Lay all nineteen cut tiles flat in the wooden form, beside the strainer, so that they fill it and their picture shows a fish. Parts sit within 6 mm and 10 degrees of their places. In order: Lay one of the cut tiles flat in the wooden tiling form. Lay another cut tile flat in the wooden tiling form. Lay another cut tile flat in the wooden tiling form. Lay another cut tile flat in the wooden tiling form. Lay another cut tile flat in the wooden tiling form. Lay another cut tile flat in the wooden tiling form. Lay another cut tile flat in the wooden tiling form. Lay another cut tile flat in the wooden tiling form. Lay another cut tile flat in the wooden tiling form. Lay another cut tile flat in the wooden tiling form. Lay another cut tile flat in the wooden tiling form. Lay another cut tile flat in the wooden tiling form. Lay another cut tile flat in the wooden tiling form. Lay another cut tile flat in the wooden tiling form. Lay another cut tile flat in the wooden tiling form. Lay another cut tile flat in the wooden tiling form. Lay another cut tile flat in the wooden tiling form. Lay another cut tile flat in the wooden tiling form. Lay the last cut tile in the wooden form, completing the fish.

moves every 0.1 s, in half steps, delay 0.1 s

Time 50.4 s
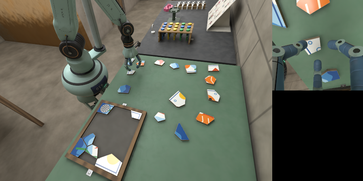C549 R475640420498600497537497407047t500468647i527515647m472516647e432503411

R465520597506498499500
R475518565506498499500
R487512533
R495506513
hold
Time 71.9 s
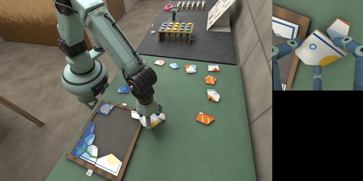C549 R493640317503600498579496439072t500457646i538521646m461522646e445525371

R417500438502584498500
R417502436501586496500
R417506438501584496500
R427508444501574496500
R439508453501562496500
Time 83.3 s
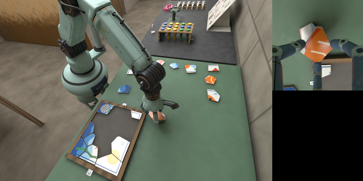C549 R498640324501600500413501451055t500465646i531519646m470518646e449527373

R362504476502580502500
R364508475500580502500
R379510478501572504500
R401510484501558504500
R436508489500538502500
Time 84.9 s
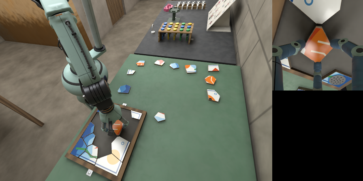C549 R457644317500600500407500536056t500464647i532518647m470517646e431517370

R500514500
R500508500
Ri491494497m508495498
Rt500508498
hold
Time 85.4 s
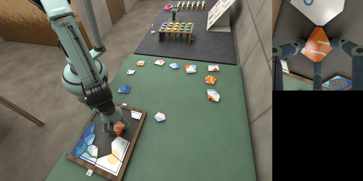C549 R457647317500600501406500535056t500464647i532518647m469517646e432519368

hold
R500500500t500504499i496497499m504497499
R500502500t500501500i500500501m501500500
Rt500498500i502501500m498501500
R500498500t500497500i503502500m497502500
R500492500t500497500
R500486500i501501500
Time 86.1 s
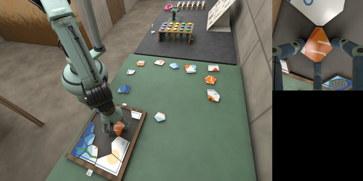C549 R457647317500600500406500535060t500462647i534519647m468519647e432519368

R501482506500498500500m499501500
R506478517500492500500t500498500i501501500m497501500
R511480545500480500500
R519484574500468500500m498501500
R527488601500456500500t500499500i501500500
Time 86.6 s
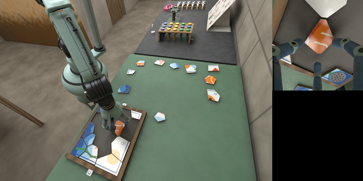C549 R458642321500600500404500528066t500459647i535521647m465520647e431515373

R533494618500448500500
R532498626500446500500
R533500628500444500500
R535500628502444500500
R535500628502444500500
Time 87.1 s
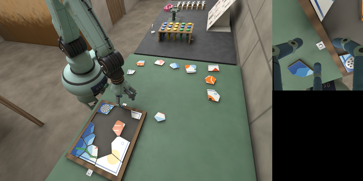C549 R466640353500600499402500481067t500458647i536521647m464520647e430507389

R533500628502444500500
R533500630502444500500
R535502630502444500500
R535502630502444500500
R535502628504444501500
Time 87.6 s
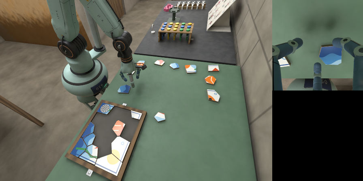C549 R476640387500600498425499434067t500458647i536521647m464520647e431504401

R535502630504444501500
R535508628502444500500
R532512626502444500500
R530516614504450499500
R526516595504460499500
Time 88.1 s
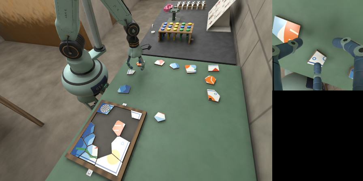C549 R485642422500600498469498405067t500458647i536521647m464520647e439506412

R517514562502474500500
R509510533502486500500
R505504513
R503502504502498500500
hold
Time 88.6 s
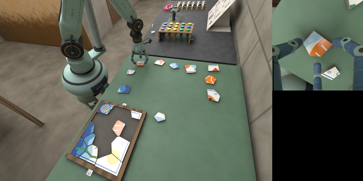C549 R489645437500600499491499400067t500458647i536521647m464520647e445509418

hold
R498506500
R496514501
R496520503500500502500
R498524502
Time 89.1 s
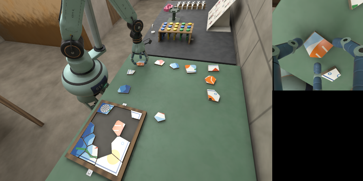C549 R488646437500600500491500400067t500458647i536521647m464520647e446510419

R500520500
R500512498t500505500i495497500m504498500
R500506500
Rt500505500
Rt500505500i495498500m505498500
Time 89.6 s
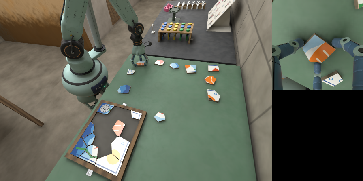C549 R488650437500600500492500400063t500462647i534519647m465520647e449512419

Rt500505500i495498500
Rt500506500i495497500m504498500
Rt500501500i499499500m501499500
Rt500504498i494497498m506497498
Rt500507497i490494497m510494497
Rt500510497i488493496m513493496
R500500500t500509498m512493497
R500490500
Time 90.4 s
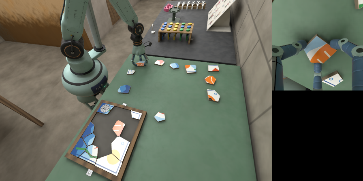C549 R488650437500600500492500400055t500467646i531518646m468519646e449512419

R499478496
R492470479500494500500
R483466457500486500500
R471470422500476500500
R461474394500466500500
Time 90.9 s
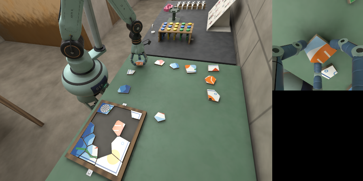C549 R486644432500600500497500400054t500467646i531518646m468519646e443508416

R454482377500460500500
R453490371498458500500
R452496369498456500500
R450498369498456500500i488495497
R450500367496458501500
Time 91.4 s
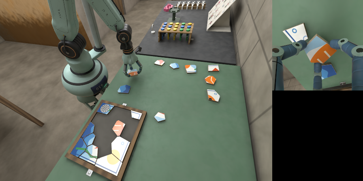C549 R474640400500600501533501406054t500467646i531518646m468519646e430503405

R450500367496458501500
R449500366496456501500
R449500366496456501500
R450502367496458503500
R450504367496458503500
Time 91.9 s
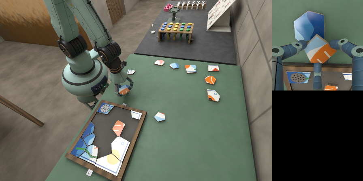C549 R461640364501600501568500426054t500467646i530518646m468518646e426504395

R450506367496458503500
R452508369496458501500
R457510382498462500500
R463512403498468502500
R476510435496478503500
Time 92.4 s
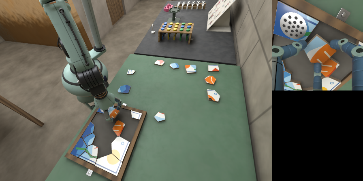C549 R448642330501600501590500457054t500467646i530518646m468518646e426510378

R487506466496488501500
R495504487498496500500
hold
hold
hold
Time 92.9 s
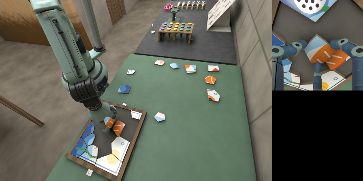C549 R444643321500600500595500467054t500467646i530518646m468518646e426513372

R500502500500498500500i489495498
R500504500500496500500t500507498i490496498m511494497
R500510500m510494497
R500514502i491496498
R500512502t500506498m510495498
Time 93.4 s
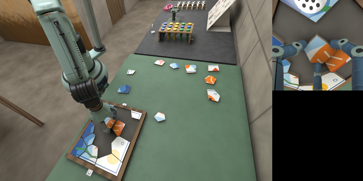C549 R444645321500600500595500469054t500467646i530518647m468518646e426514372

R500508500
hold
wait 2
R500500500t500503499i496498499m505497499
R500502500t500500501i499500500m501500500
Rt500498500i502501500m498501500
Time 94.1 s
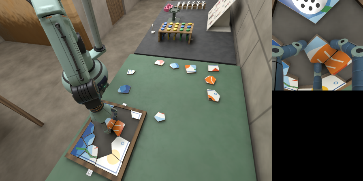C549 R444646321500600500595500469055t500467646i531519647m467519647e427515371

R500498500t500496500i504502500m496502500
R500492500
R500486500t500496500
R506482501500498500500t500497500m501500500
R516478501500496500500t500501500i498498500m504498500
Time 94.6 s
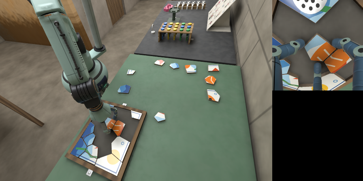C549 R444645321500600500595500469064t500462647i535521647m464521647e426514371

R544480503500490500500t500504499i495497499m505497499
R575484507500484500500t500501500i498498500m503498500
R602490509500478500500t500503499i496497499m504497499
R617496510500474500500t500499500i501500500m500500501
R622500509500474500500
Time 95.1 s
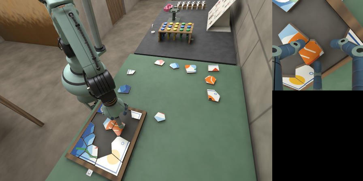C549 R463640322499600500599501483056t500464646i531518646m469518646e431514374

R625502511500472498500t500498501
R627506510500472498500
R622512509500474498500m500500499
R610516508502476498500
R591516507500480498500
